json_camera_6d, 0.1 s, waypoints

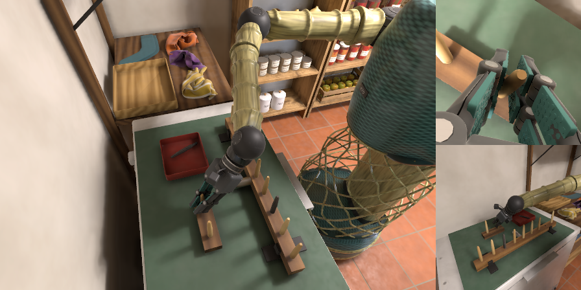R -48 172 709, -55 77 34, -55 -63 55, 13. Camera 731, -1 -65 -76
{"arm": {"position": [-0.048, 0.172, 0.709], "rotation": [-0.632, -0.114, -0.766, -0.550, -0.631, 0.548], "gripper": 0.013}}

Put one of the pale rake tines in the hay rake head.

{"arm": {"position": [-0.049, 0.148, 0.682], "rotation": [-0.628, -0.107, -0.770, -0.555, -0.633, 0.540], "gripper": 0.000}}
